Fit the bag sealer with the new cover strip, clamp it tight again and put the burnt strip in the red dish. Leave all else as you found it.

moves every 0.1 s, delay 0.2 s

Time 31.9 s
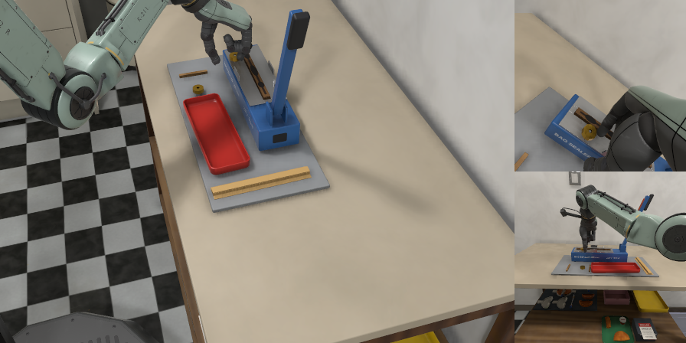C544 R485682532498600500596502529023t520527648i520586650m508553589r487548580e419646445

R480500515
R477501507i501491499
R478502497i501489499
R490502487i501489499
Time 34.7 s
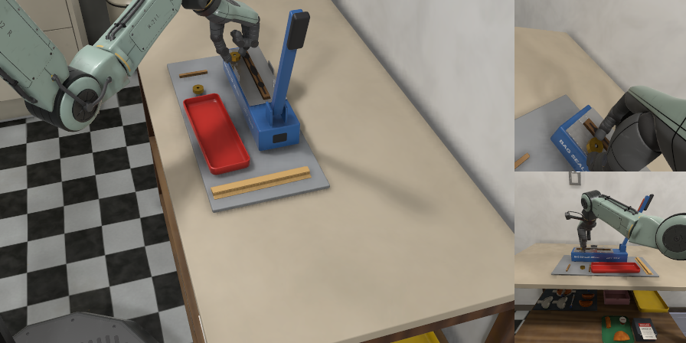C544 R487684537502600501580498560009t519535648i522575650m508553584r487548575e421646444

R500497501501481500500r500501497
R500495500i501488496m500500496r500501497
R500492500500499501500
R500489500m500501497r500501498
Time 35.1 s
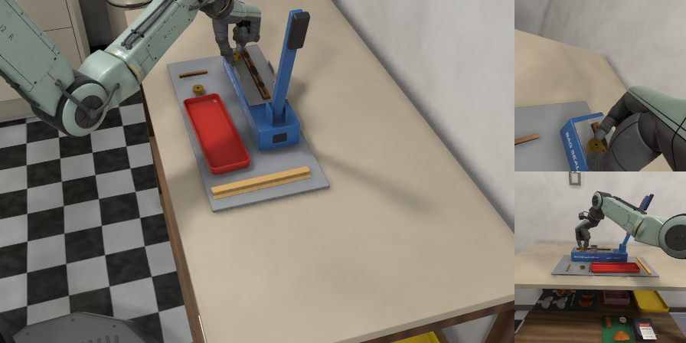C544 R487683538502600502554497584009t519535648i522575650m508553580r487549571e424646441

R500487500
R500487500
R500492500m500500499r499502499
hold
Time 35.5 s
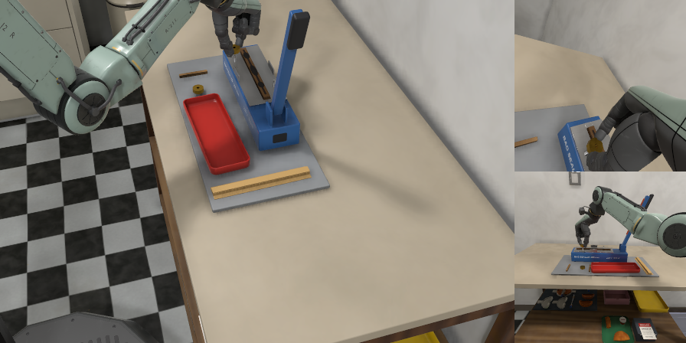C544 R487679538501600502554498584010t519535648i521575650m508554577r487550569e425646442

hold
R495498500500505500500
R489496501500511500500
R482497502500516500500
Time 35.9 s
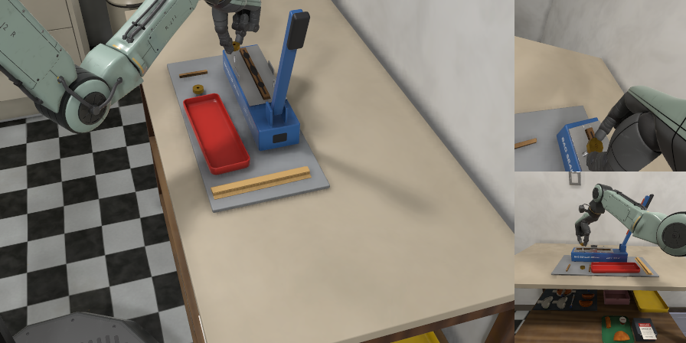C544 R487677537501600502555498583010t519535648i521575650m508554576r486552568e425646442

R478499503500520500500
R476500503500523499500
R475500503500524499500
R475501503500523500500
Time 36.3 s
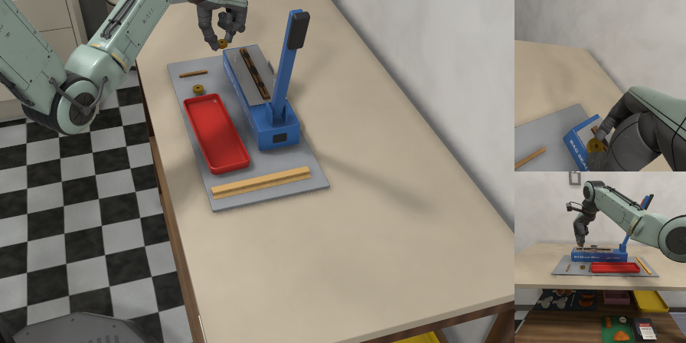C544 R479676538501600502575498566010t519535648i521575650m508554576r486552568e420647442

R476504503499522501500t503513497
R479516501499517500500
R483529500499511500500
R487537498
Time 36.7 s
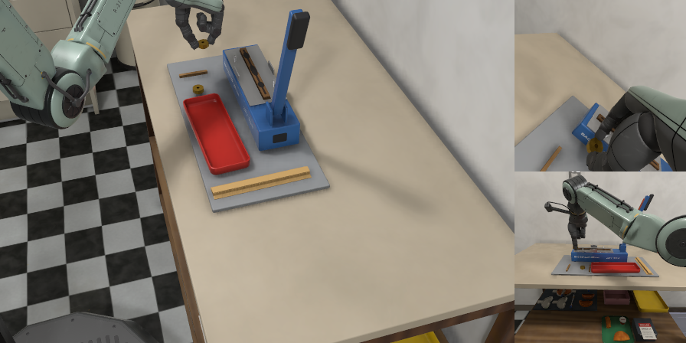C544 R468677539502600501593497536010t519535648i521574650m508554576r486552568e414647445

R491537498500501500500
R495530498
R497522499
R499518499
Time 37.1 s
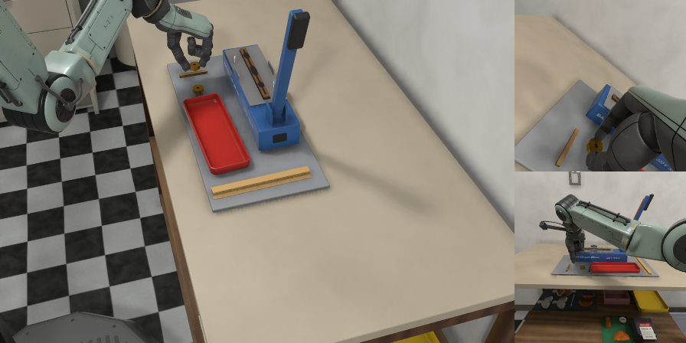C544 R463693538503600500596497529010t520535649i521574650m508554576r486552568e411648443

R500515500
R500508500
hold
hold
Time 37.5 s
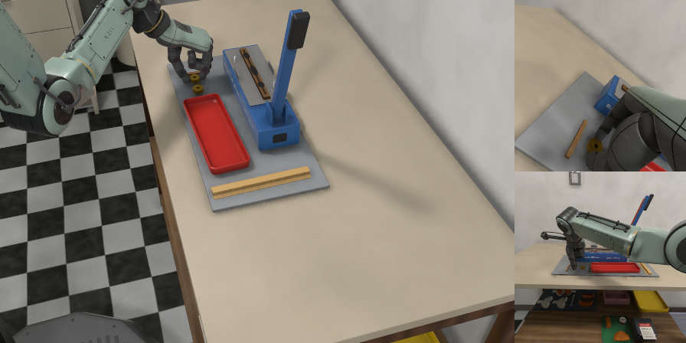C544 R463701538503600500595497530010t520535649i521574650m508554576r486552568e410648442

R500500500501500500500t501507499i500494499
Rt500501500i500499500
Rt500499500i500501500
hold
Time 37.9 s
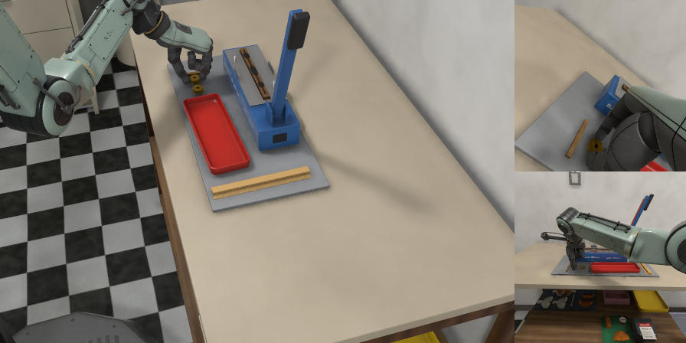C544 R463701538503600501595497530010t519535649i521575650m508554576r486552568e410648442

Rt500499500
Ri500501500
Rt501495500i500505500m500500501r500500501
R500497500t501492500i499510500m500500502r500498505
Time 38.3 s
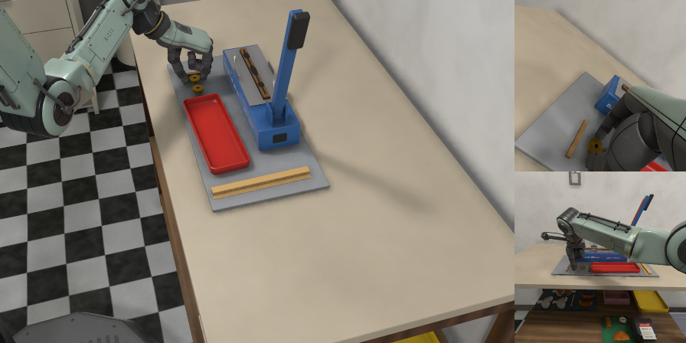C544 R463701538503600501595497530013t519533649i521577650m508554576r486552568e410649442

R500483500t500490500i499512500m500499508r501497508
R500468500t500490500i499511500m500498509r501497508
R500460500499500500500t500490500i500511500m500499509r500499506
R502459499498500500500t500489500i500511500m500500506
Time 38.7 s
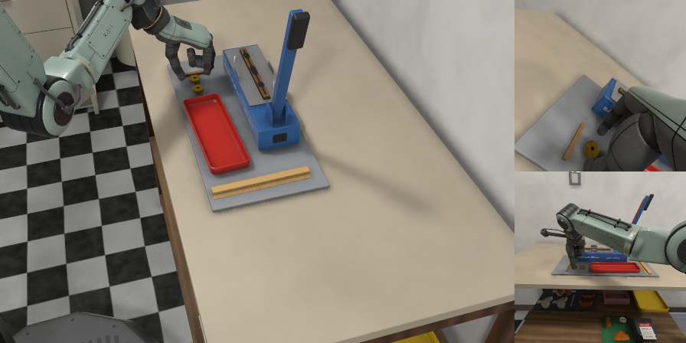C544 R463696538503600502595497530027t520524649i520588650m508553581r486549574e410648442

R510464497494500499500t500489500i500511500r500500502
R520471495488500497500t500489500i500510500
R530483493483500495500t500489500i500510500
R537495491479500494500t500489500i500510500
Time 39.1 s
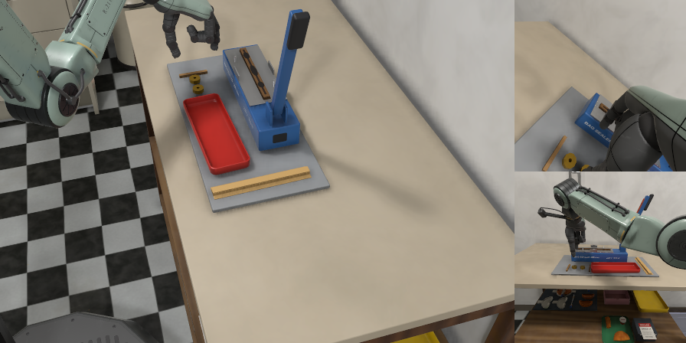C544 R466679537504600495595497530048t520510649i520603650m508552589r486548579e412647446

R540501490477500493500t500490500i500510500
R540501490477500493500
R538501490478500493500
R536503490479500493500
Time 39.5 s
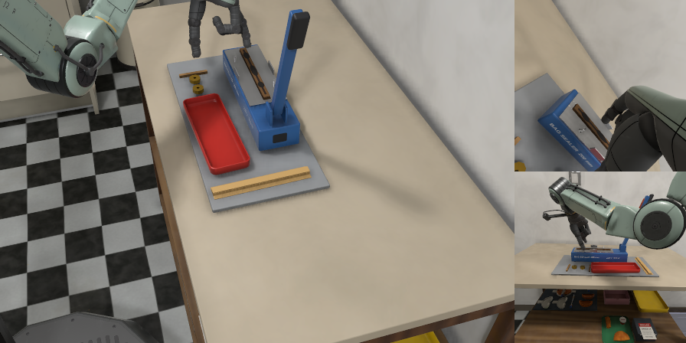C544 R480676533512594468595498530067t520498649i520615650m508552589r487548579e418640458

R527508493485500495500
R516511496491499496500
R507508497
hold
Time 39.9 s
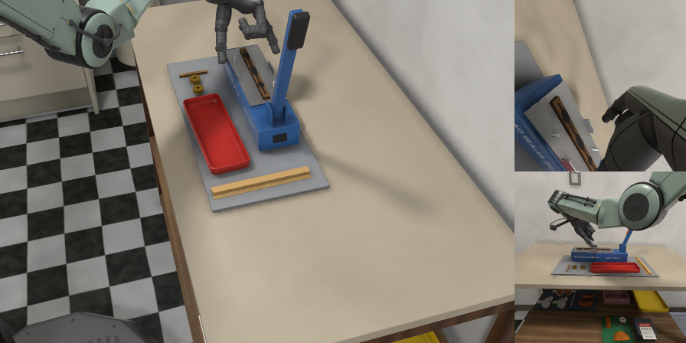C544 R497678528520578441595498531071t520495649i520618650m508552589r487548579e425632468

hold
R499500500500500500500
hold
R500502500i500499500
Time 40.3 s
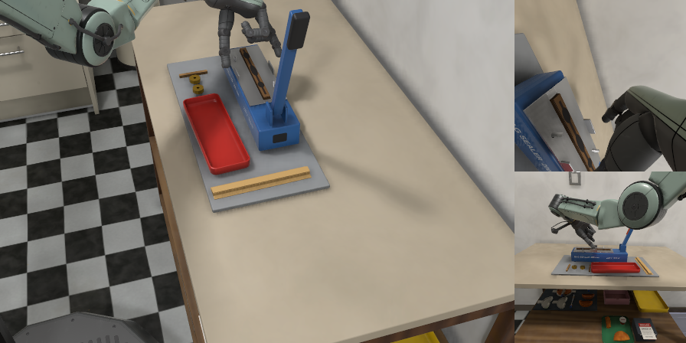C544 R498679527522577440595497532071t520495649i520618650m508552589r487548579e425632469

R501510499t500504500i500495500
R502517497t500507500i500492500
R502517498t500510500i500490500
R500513499t500510500i500490500
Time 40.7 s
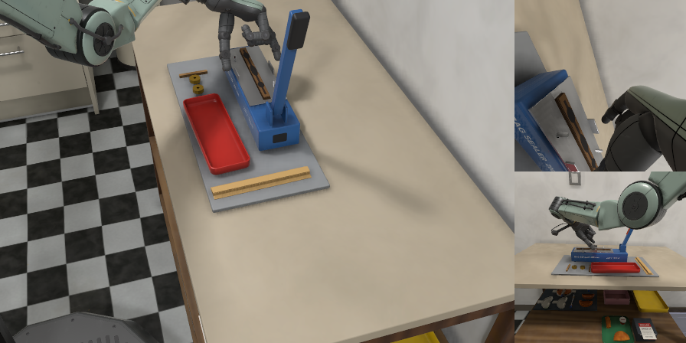C544 R498682527522576439595498531066t520498649i520613650m508552589r487548579e425631469

R499506500t500509500i500496500
Rt499500500i500498500
Rt501506500i501490500m500500498r500500498
Rt501514500i501482500m500500496r500500496
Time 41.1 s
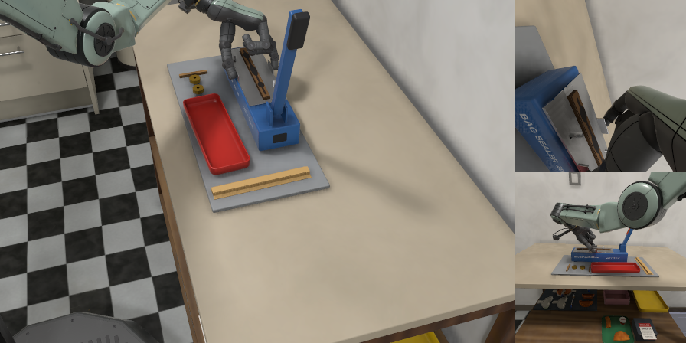C544 R498686526522576439595498531054t519507649i519607650m508552589r487548579e425631469

Rt501517500i501481500
Rt501520499i502479499m500500496r500500496
R500500500m500500496r500500497
Rm500500496r500500497
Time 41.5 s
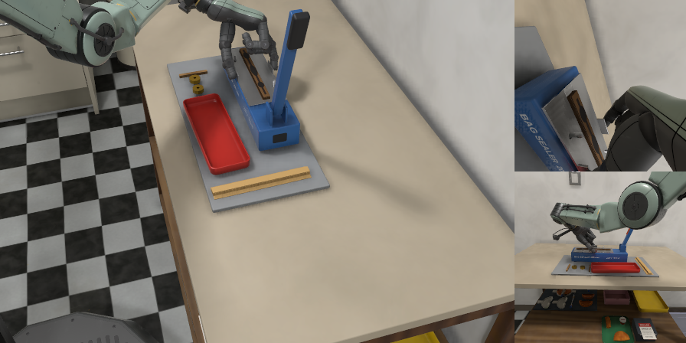C544 R498686526522577439595498531052t519507649i519604650m508552585r487548576e425632469

R500498500t501519499m500500496r500501497
R500496500
R500492500m500500497r500501497
R500489500m500501497r500501497
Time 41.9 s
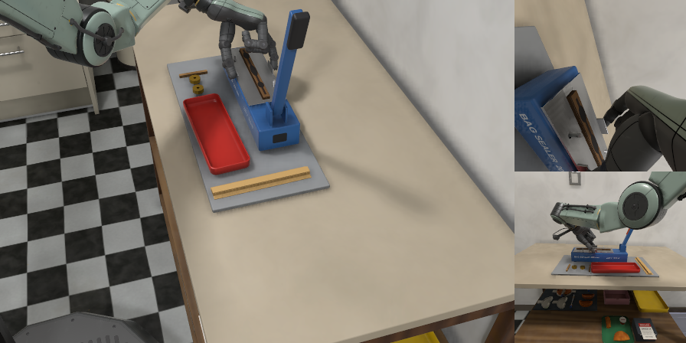C544 R498686526522576439595498531052t520507649i520604650m508553580r487549571e425632469

R500486500
R500485500m500501498r500502498
R500490500
hold
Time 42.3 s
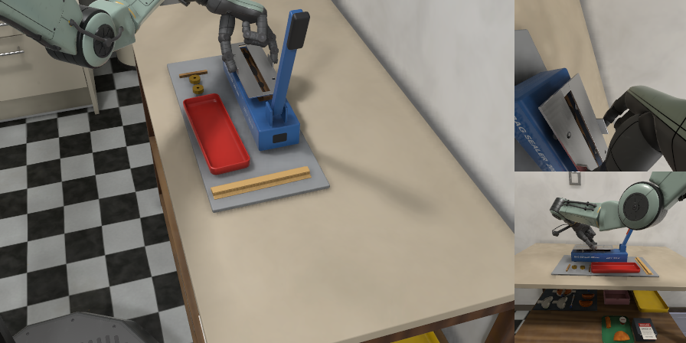C544 R498681526522577440595498531053t520507649i520604650m508553577r487550568e425632469

hold
R496497506500494500500
R491494514500488500500
R486495521500481500500
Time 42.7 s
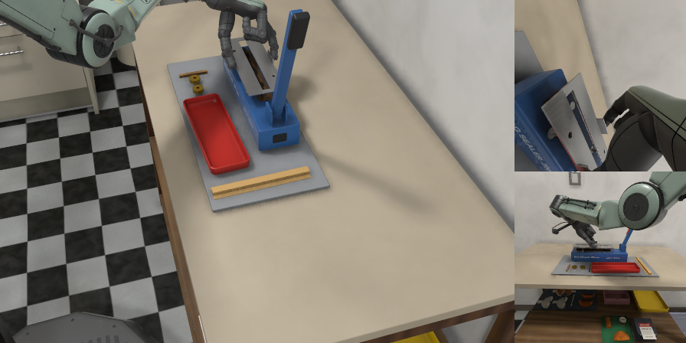C544 R498680526522577440595498531053t520507649i520604650m508554576r487552567e425632468

R483498526500476499500
R482500528500474499500
R482500529500473500500
R482500529500472500500
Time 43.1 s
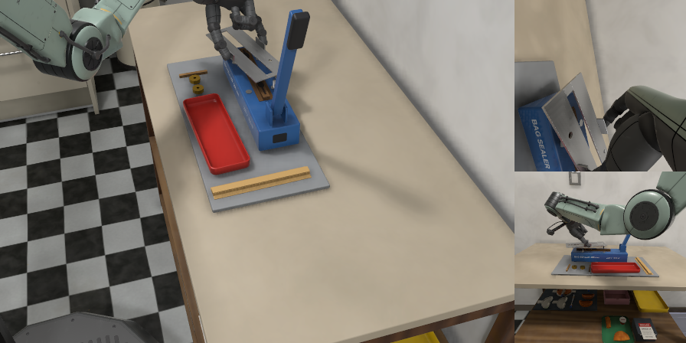C544 R492678537541576449580497560053t520507649i520604650m508554576r487552567e420636464

R482500528501472500500
R482500529501473500500
R483500529501473500500
R483500528500472500500
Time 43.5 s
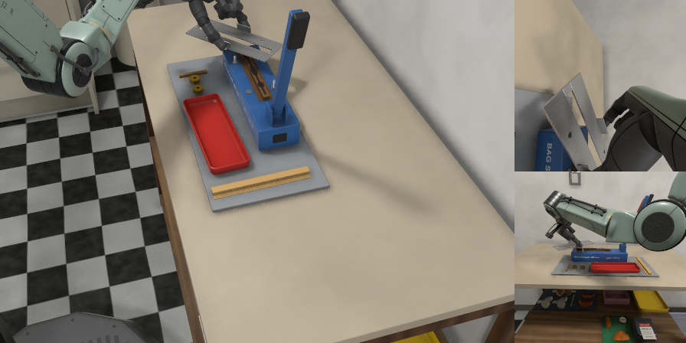C544 R484678551558576470548498588053t520507649i520604650m508554576r487552567e416641458

R484501528500472500500
R484502530501473501500
R483506532501476501500
R482517534501483500500
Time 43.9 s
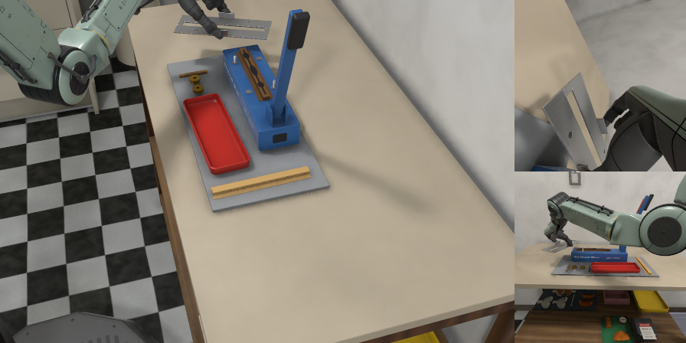C544 R477678565566575496508498600053t520507649i520604650m508554576r487552567e415642455

R482527535501490501500
R484530532501495501500
R486528527
R488526522
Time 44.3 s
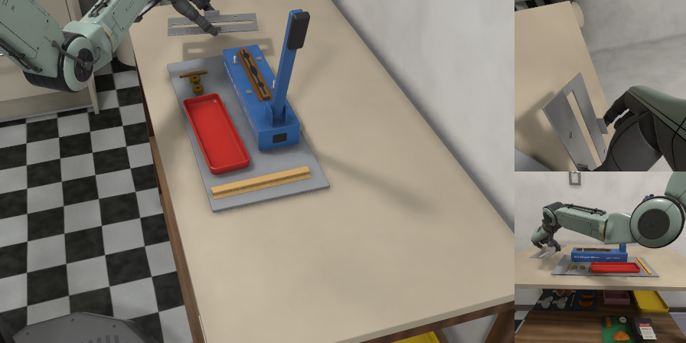C544 R469687580565576511486498599053t520507649i520604650m508554576r487552567e416639460

R491524518
R494522512
R496521506
R498517501
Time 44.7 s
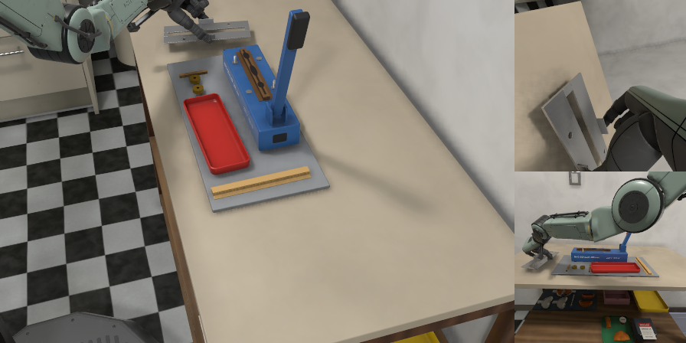C544 R464698589565575511486497599053t520507649i520604650m508554576r487552567e416632471

R500508499
hold
hold
hold
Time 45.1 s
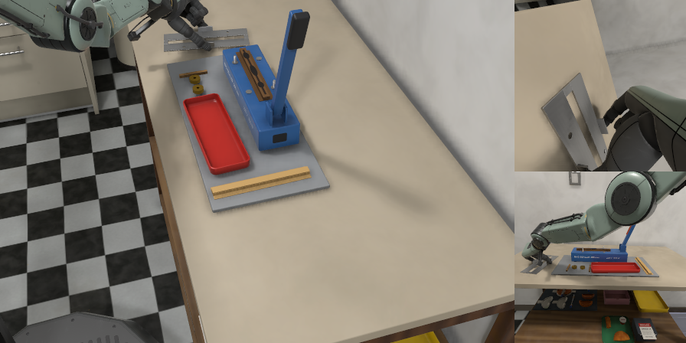C544 R464704590564576512486497599053t520507649i520604650m508554576r487552567e416629475

Rt500512500i500488500
Rt500502500i500498500
Rt500499500i500501500
R500500500
Rt500499500i500501500
hold
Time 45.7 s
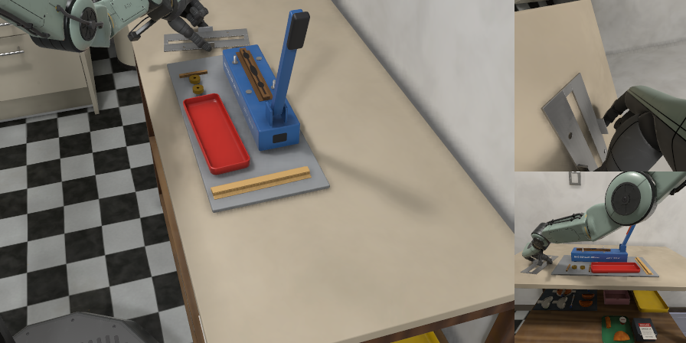C544 R464704590564576512486497599056t519505649i520606650m508554576r487552567e417629475

Rt500496500i500504500
Rt500493500i500506500m500499506r500498505
Rt500495500m500498509r500498506
Rt500499500m500498509r500499506
R500498500m500500507r500499507
R500493500m500501505r500499506
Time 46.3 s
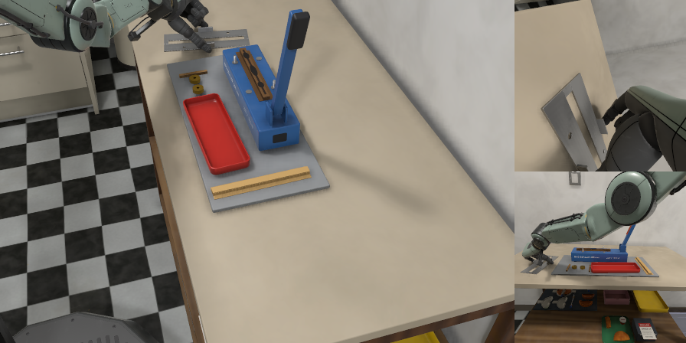C544 R464704590564576512486497599064t519499649i520611650m508553579r487550570e417629475

R500488500r500499504
R500485500
R500486500
R500493499r500500501
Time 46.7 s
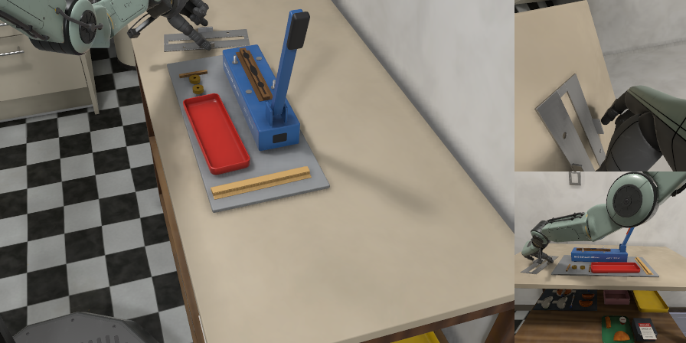C544 R464702590564576512486497599064t519499649i520612650m508552589r487549578e416630474

hold
hold
hold
R505489491t500503500i499497500
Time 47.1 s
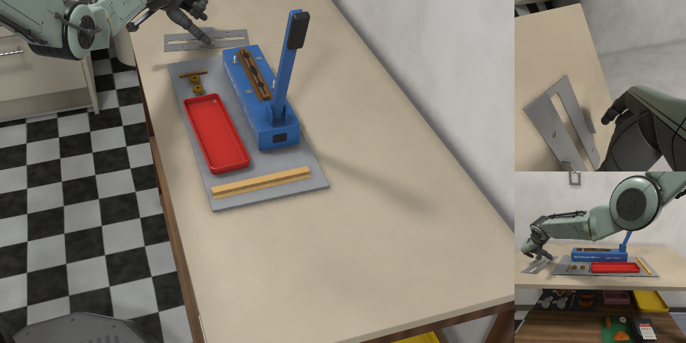C544 R464698590564576512485497599064t519499649i520612650m508553589r487549580e416631472

R510479482t500506500i499494500
R512474475t500509500i500491500
R514471472t500510500i500490500
R516470470499502500500t500511500i500489500
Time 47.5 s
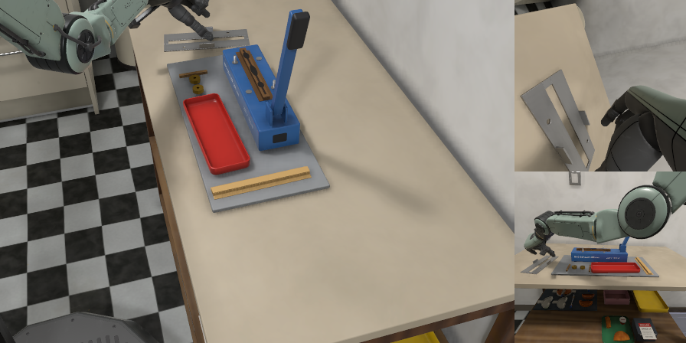C544 R466692585564576512485497599057t519503649i519607650m508553589r487549580e416635467

R518471468499506499500t500511500i500489500
R517476468499510499500t500510500i500490500
R515486472498515498500t500509500i500490500
R513495477498518498500t500509500i501489500
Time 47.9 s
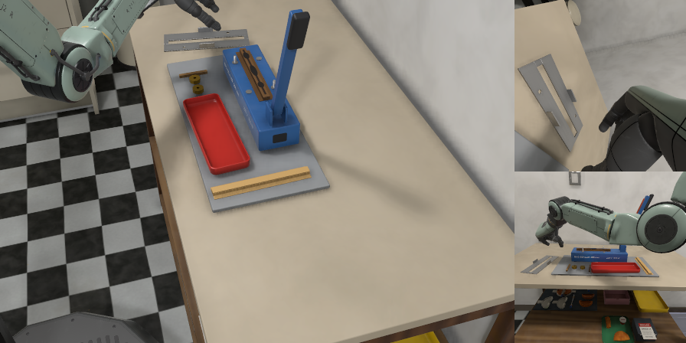C544 R473679571565576509490497599037t519517649i519593650m508553589r487549580e416642456

R511500481498519498500t500510500i501489500
R511501482498519498500t500510500i500495500
R511501482498519498500t500505500i500495500
R511501482498519497500t500506498i501491498r500500499
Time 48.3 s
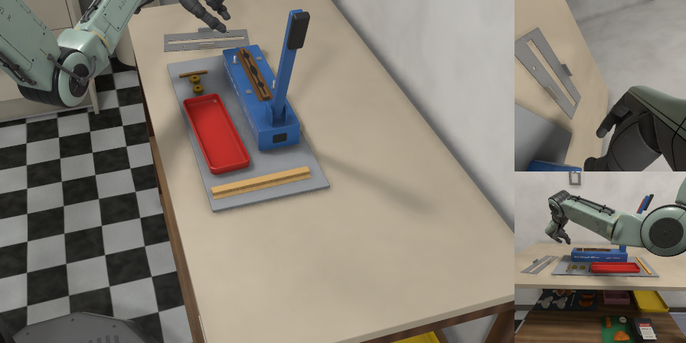C544 R479677562566574492513499599021t519527649i520582650m508553589r487549580e415643454

R511500482498519497500t500500499i500499500r500499500
R511500482498519498500t500502500i500501500r500499500
R511500482498519498500t501510498i501491497m500500499r500500499
R511500482498519498500t502524493i504476491m500500496r500500497
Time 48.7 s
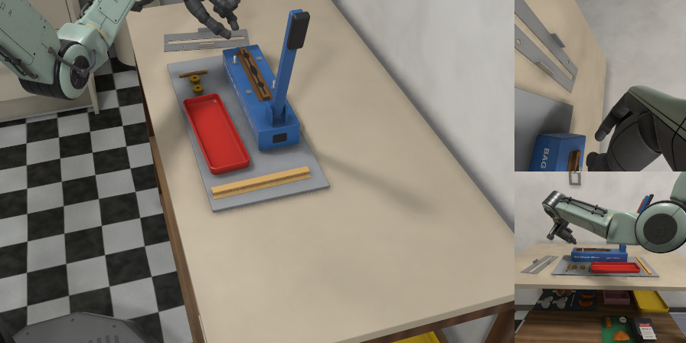C544 R484677552563572470544500590011t519534648i521576650m508553589r487548580e415641457

R511501482498519498500t500498501i500503501m500500501r500501500
R512501482498518498500i498513504m500500502
R512501481498518498500i498513504r500500502
R512500481498518498500t500496501
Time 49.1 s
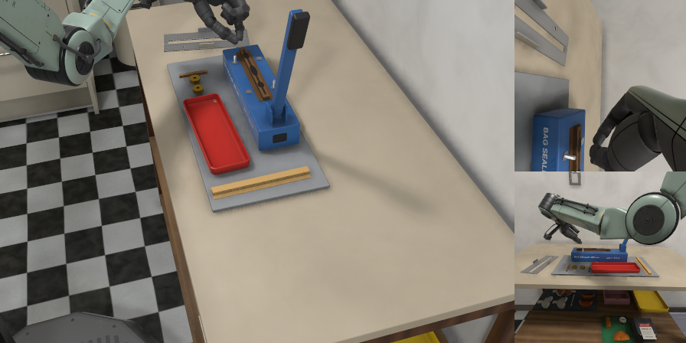C544 R489677543553569451567500574000t520542647i522569648m508553588r487548578e416638463

R512500481498518498500
R512500482498518498500
R513500482498518498500
R512502483498517499500
